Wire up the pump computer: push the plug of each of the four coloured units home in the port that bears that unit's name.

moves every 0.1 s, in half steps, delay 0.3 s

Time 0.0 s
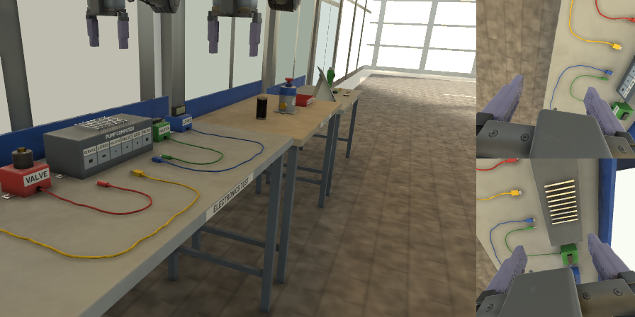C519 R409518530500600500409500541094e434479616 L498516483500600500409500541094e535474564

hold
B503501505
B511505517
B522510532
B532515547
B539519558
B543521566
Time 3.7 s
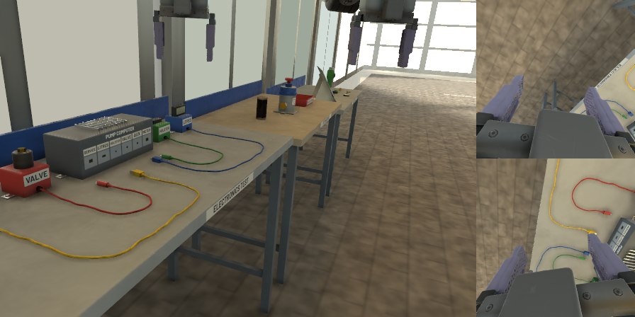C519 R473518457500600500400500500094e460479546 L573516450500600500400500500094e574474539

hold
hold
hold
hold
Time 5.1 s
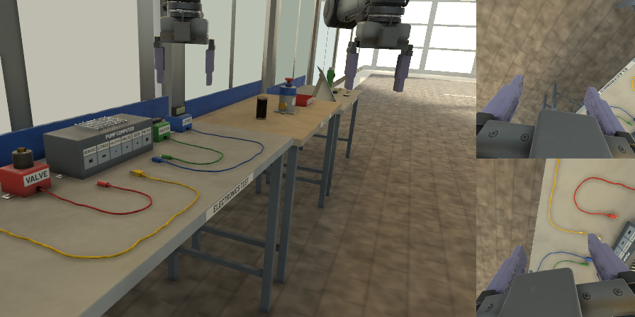C519 R472533457500600500400500500094e460492546 L573531450500600500400500500094e574487539

R500536500e500540500 L500536500e498540499
R500528500e501540498 L500528500e498540499
R500514500e501526498 L500514500e498526499
hold
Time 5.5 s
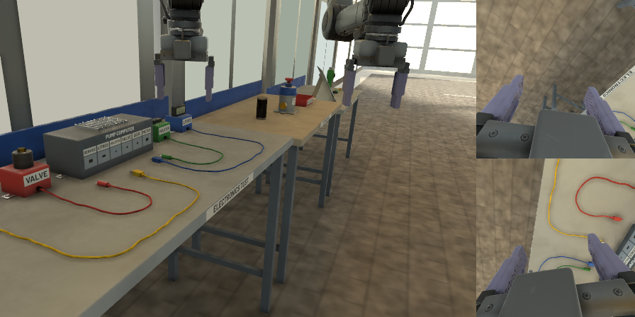C519 R473541457500600500400500500094e460499546 L573538450500600500400500500094e574494539

hold
hold
hold
R498504506500506500460
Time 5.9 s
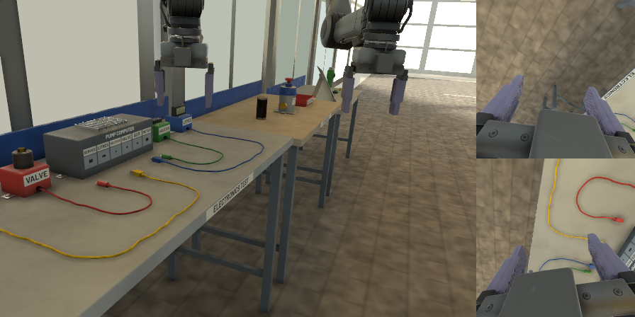C519 R473543457500600500400500500094e460504546 L573541450500600500400500500094e574500539

R495508516499512502460
R489514528498520503460
R486518536498530503500
R484522542498534503460
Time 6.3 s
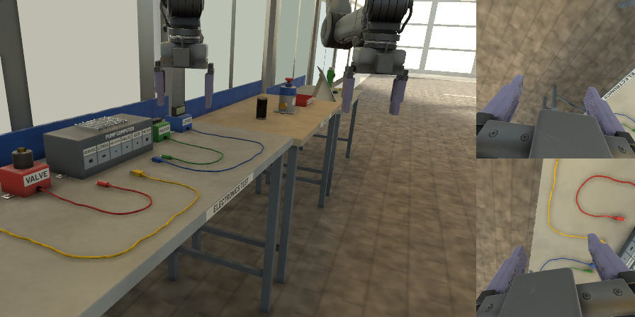C519 R472544458500600500400500503094e460504546 L573541450500600500400500500094e574500539

R482522546498536503460
R484522547497536505469
R482522546498536506500
R482522546499536504500
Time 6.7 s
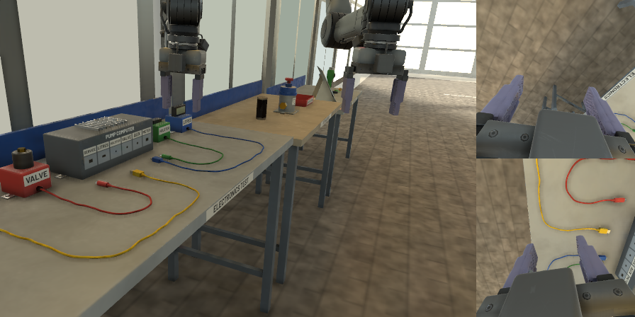C519 R469548468497600498404497529054e455510557 L573541450500600500400500500094e574499539

R482520546498536503500
R482522546497536505500
R484522547497536505500
R483520544498536503500
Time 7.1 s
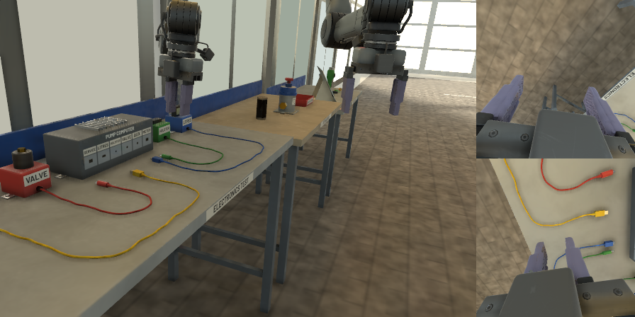C519 R465553478492600498416495554030e449514566 L573541450500600500400500500094e574499539

R482520546498538503500
R484522547497536505500
R484522547498536506500
R482522546499536504500
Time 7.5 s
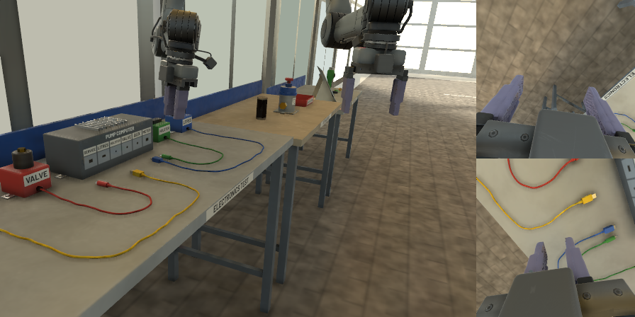C519 R462557487489599498432494573030e444515572 L573541450500600500400500500094e574499539

R482520546498536503500
R483522548498536503500
R483522548497536505500
R482520546497536505500
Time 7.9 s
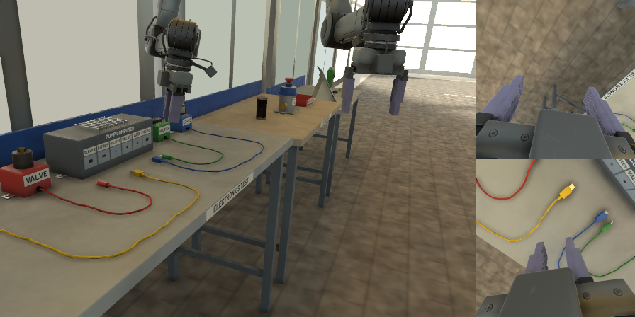C519 R457562498485599500458493591030e436515582 L573541450500600500400500500094e574500539

R482520546498536503500
R484520547498536503500
R484522547498536506500
R484522547498536506500
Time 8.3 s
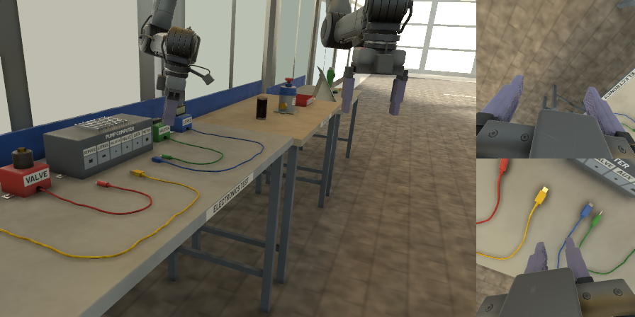C519 R454566507482598502482495598030e431515587 L573541450500600500400500500094e574500539

R484520547497536505500
R486520548498536503500
R484522547498536503500
R483520544497536505500
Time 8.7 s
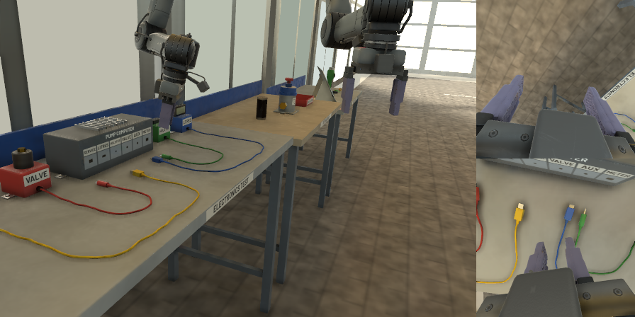C519 R450571519479598506513497599030e425513595 L573541450500600500400500500094e574500539

R484518542497532505500
R489514531498524503500
R494510520501516503500
R497504508
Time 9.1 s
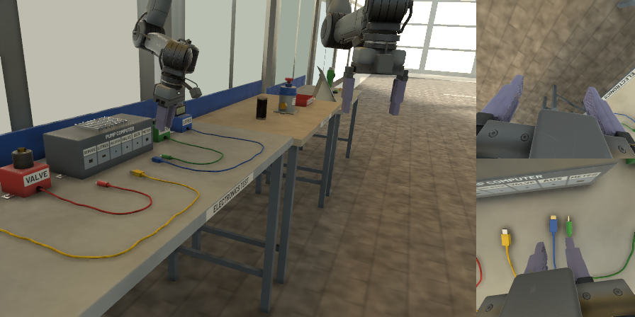C519 R446576529478597509539500592030e422511601 L573541450500600500400500500094e574500539

hold
hold
hold
hold
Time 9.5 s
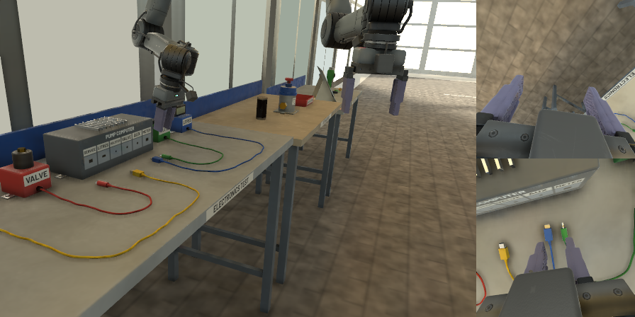C519 R446577532478597511545500589030e421511602 L573541450500600500400500500094e574500539

R503514502498500496500
R508534505497500491500
R514560511493498486500
R516580515490498482500e649516575
R511582519493500486500e640506556
R506572513494500491500e600500522
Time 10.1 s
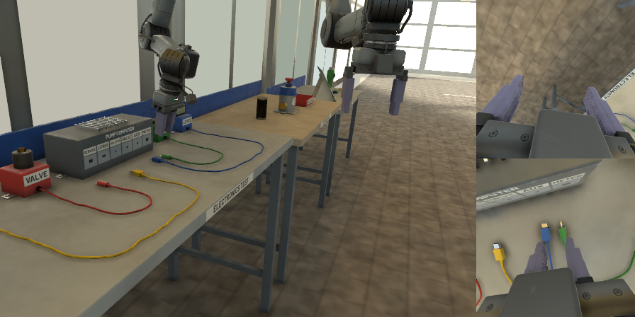C519 R447582532483598509545500589030e427513606 L573541450500600500400500500094e574500539

R501552503e558500502
R502534501
R500518500
hold
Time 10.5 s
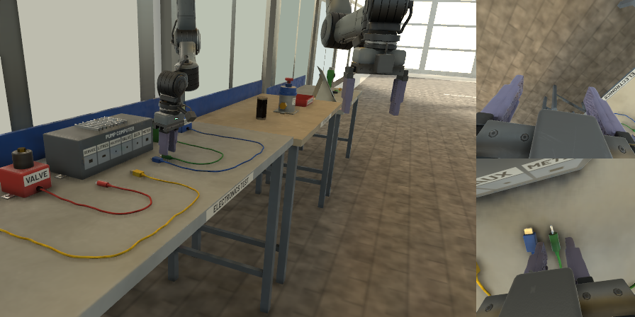C519 R449598535492600504545500589030e454515616 L573541450500600500400500500094e574500539

hold
R500500500500500500470
hold
hold
hold
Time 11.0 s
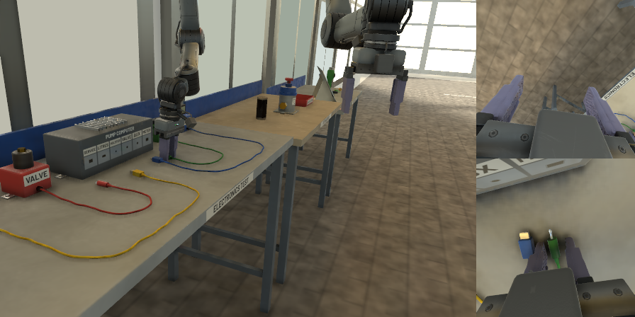C519 R449602535492600504545500590030e458515615 L573541450500600500400500500094e574500539

hold
hold
hold
hold
R499482497
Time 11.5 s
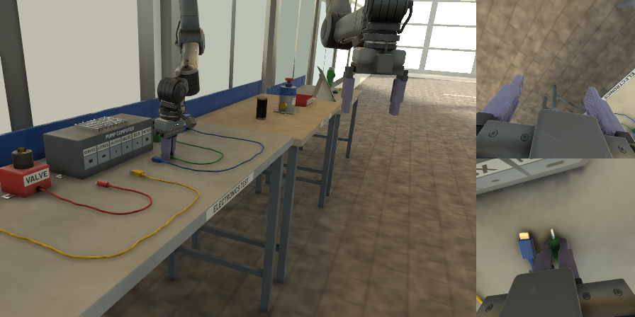C519 R449602535492600504545500590013e458515615 L573541450500600500400500500094e574500539

R495464492
R486442481500498500500
R475432465500496500500
R458452437
R444482414501498498500
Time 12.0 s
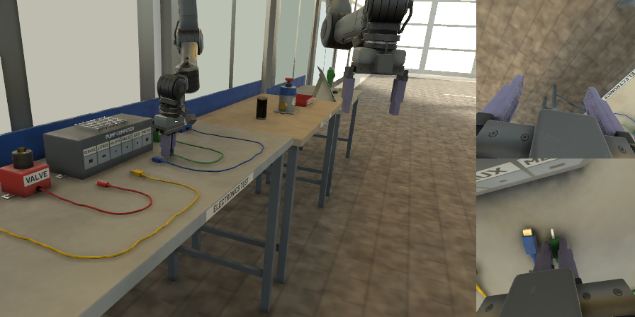C519 R449598535492600504544500590013e456515616 L573541450500600500400500500094e574500539

R441500407501496498500
R440506413
R443516449
R450522484
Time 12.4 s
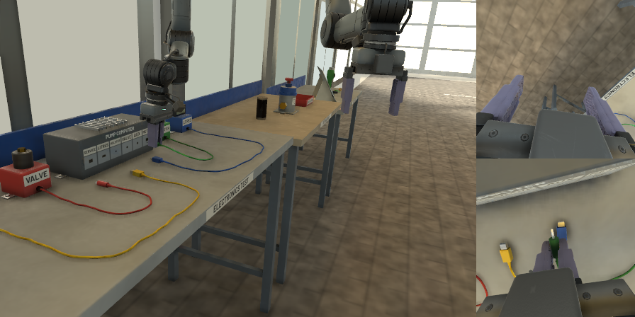C519 R440588522492600504543500590013e450517606 L573541450500600500400500500094e574500539

R461518508
R469508511
R483502508
hold
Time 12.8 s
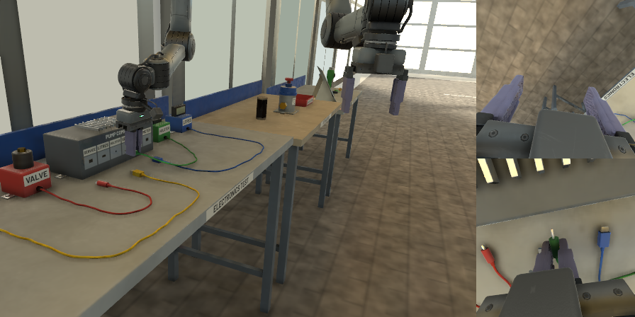C519 R428591510493600504541499591013e451518592 L573541450500600500400500500094e574500539

hold
hold
hold
R493500503
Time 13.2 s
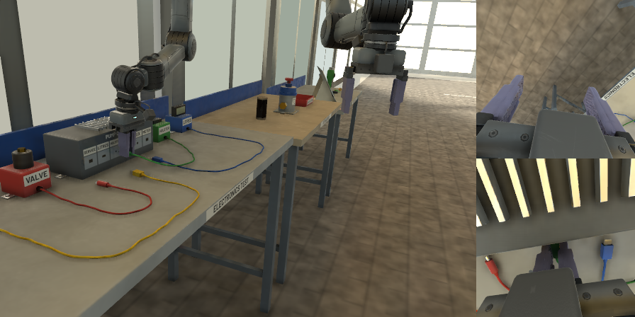C519 R424592512492600504541500591013e452518593 L573541450500600500400500500094e574500539

R488500504
R484500506
R484498506
R480496509
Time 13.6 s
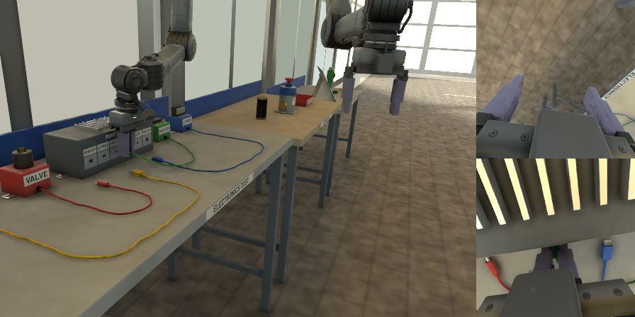C519 R423592512492600504541500591013e452518593 L573541450500600500400500500094e574500539

R474494511
R464494515501500503500
R464492515
R461492515
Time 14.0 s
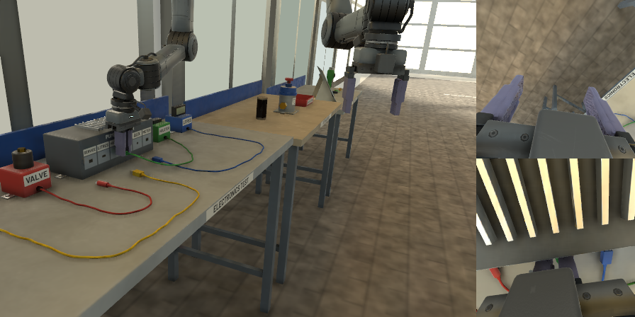C519 R420592513494600503540500591013e453518593 L573541450500600500400500500094e574500539

R465492513
R472496510
R481498507
R488500504
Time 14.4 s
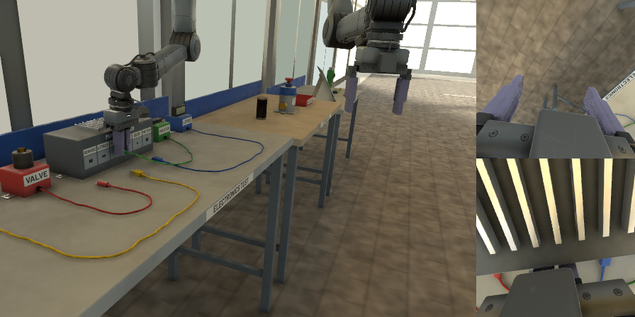C519 R419592513496600502539500592013e454518593 L574541450500600500400500500094e574500539

R493502503
R494502501
hold
hold
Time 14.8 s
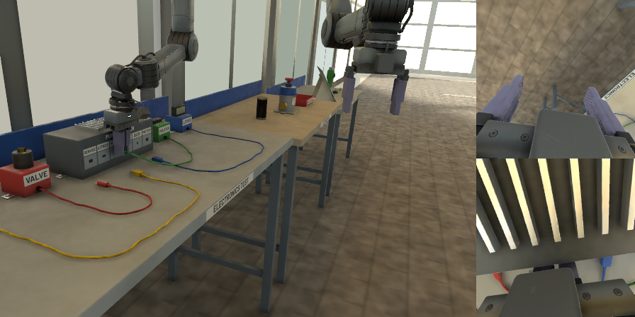C519 R419592513493600503541500591013e452518594 L573541450500600500400500500094e574500539

R484496506
R474492511
R464490515
R457490518
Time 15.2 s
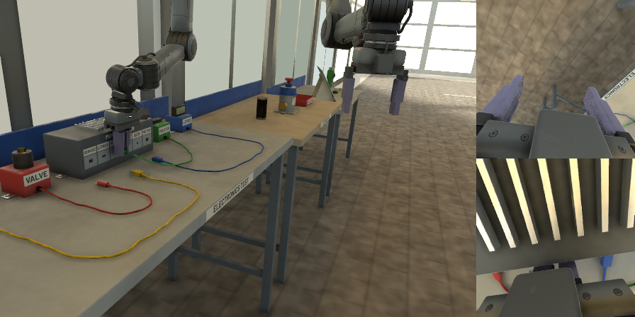C519 R419592513493600503540500592013e452518594 L573541450500600500400500500094e574500539

R456490517
R459490516
R469494511
R480498506
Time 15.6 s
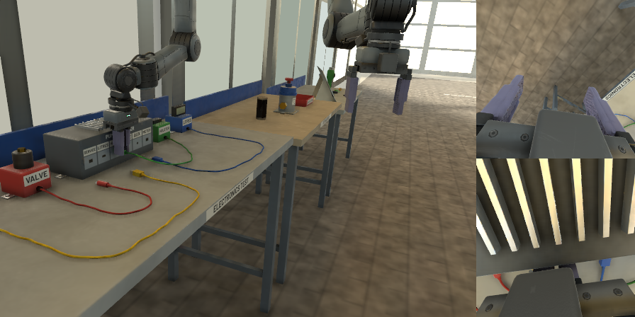C519 R419592513496600502539500592013e454518593 L575541450501600500400501500094e574500539

R489500502
R494502501
R496502502
hold
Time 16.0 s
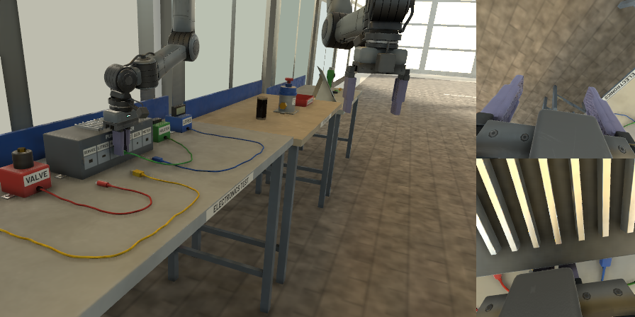C519 R419592513494600503540500591013e453518593 L573541450500600500400500500094e574500539

hold
R487498506502500504500
R477496509503500507500
R471494512503502507500
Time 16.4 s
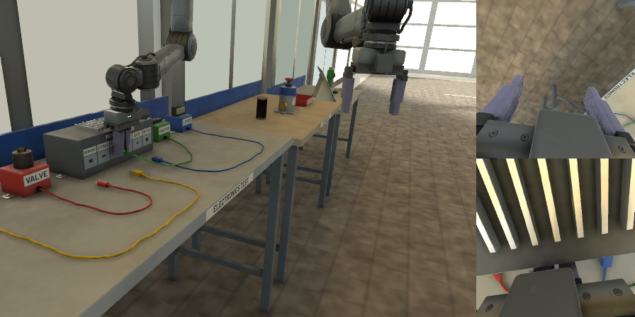C519 R419592513492600503541500591013e452518594 L573541450500600500400500500094e574500539

R462494514503502509500
R461492515
R459492516
R459492516503502509500
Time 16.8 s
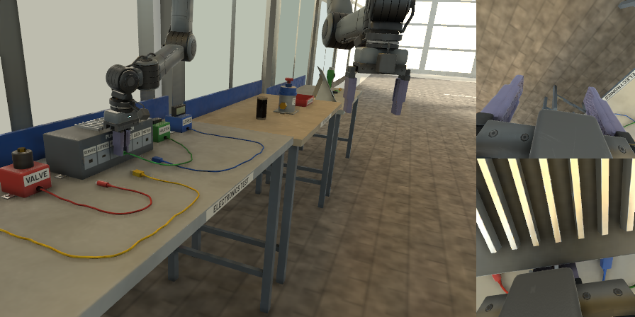C519 R418592514491600504540500592013e450518594 L574541450500600500400500500094e574500539

hold
hold
R471494512503502507500
R481496507501502503500
R492498502500502500500
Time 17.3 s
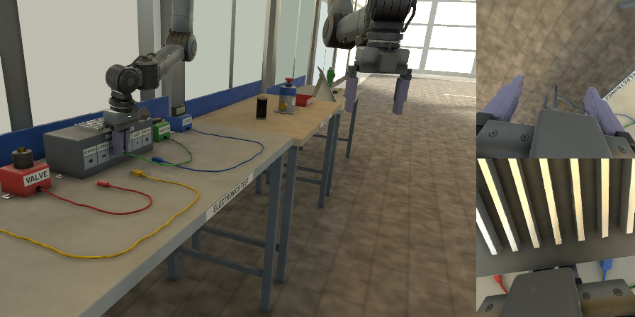C519 R418592514491600504540500592013e451518594 L574541450500600500400500500094e574500539

R500500500500502500500
R500500500
R500500500
hold
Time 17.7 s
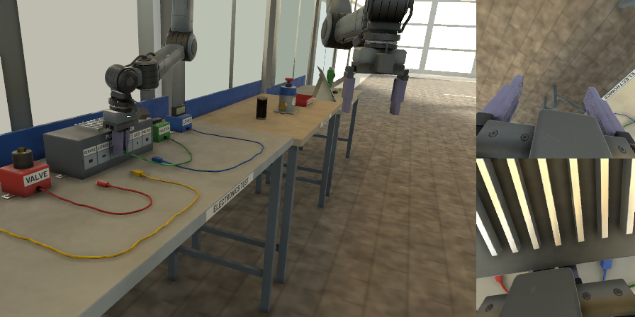C519 R418592514492600503541500591013e452518594 L573541450500600500400500500094e574500539

hold
R501500498501500498517
hold
hold
hold
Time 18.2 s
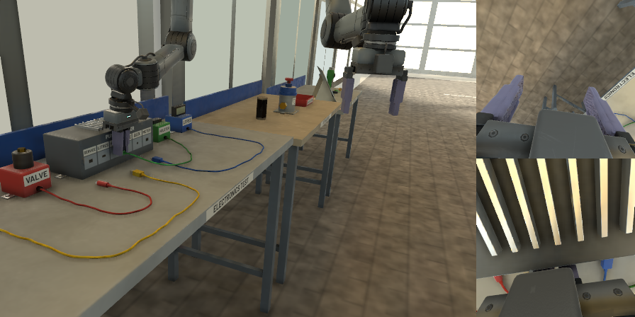C519 R418592514492600504541500591013e452518594 L573541450500600500400500500094e574500539

hold
hold
hold
hold
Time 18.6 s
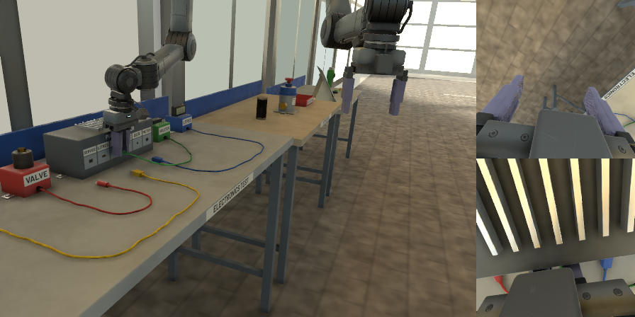C519 R419592513493600504541499591026e452518593 L573541450500600500400500500094e574500539

hold
hold
R499500502
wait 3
R506490499
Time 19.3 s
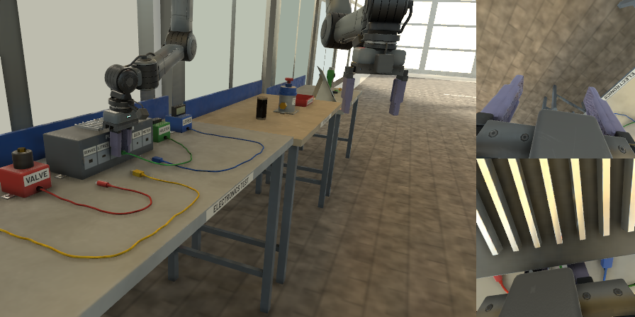C519 R418592514493600504541499591030e452518593 L573541450500600500400500500094e574500539

R513478494500504500500
R528466480499508502500
R542464465500512500500
R547484447500512500500
R544508440500510500500
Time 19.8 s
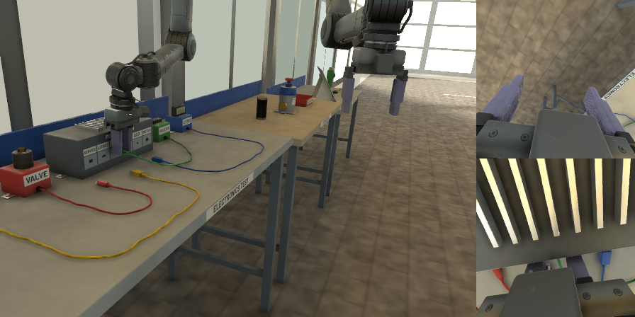C519 R420590513493600504542499591030e451518594 L573541450500600500400500500094e574500539

R534514451500508500500
R521508471500506500500
R509504487
hold
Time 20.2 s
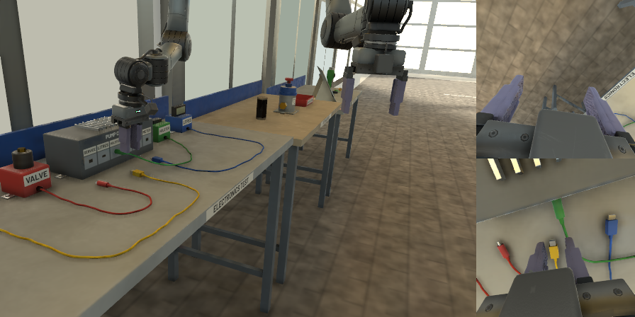C519 R429587503492600504549500587030e449518586 L573541450500600500400500500094e574500539

hold
hold
R507506497
R516512494500502500500
